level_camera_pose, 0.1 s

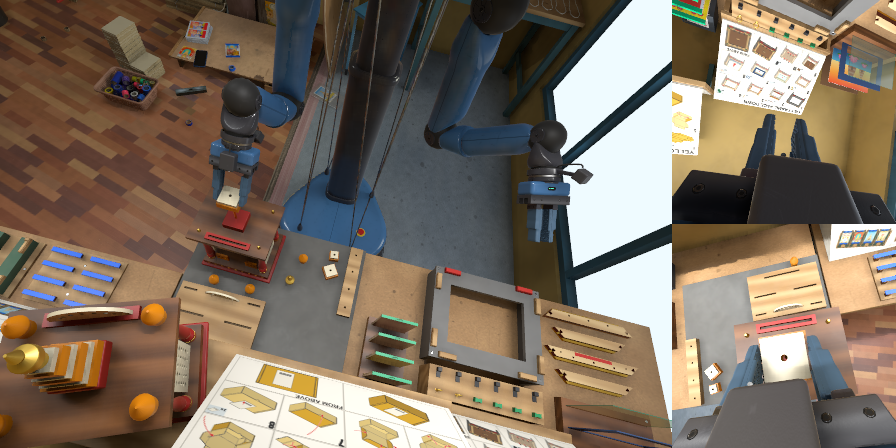R -158 698 411, -14 81 -57, -97 0 25, 51. L 551 637 323, 3 50 -87, 100 0 3, 21. Base. Camera 1822, 11 89 45, 99 -13 0
R460675353486581443403500525051 L638659331503550413600500503021 B500500500

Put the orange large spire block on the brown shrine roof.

R460675353486581443403500525041 L638659331503550413600500503020
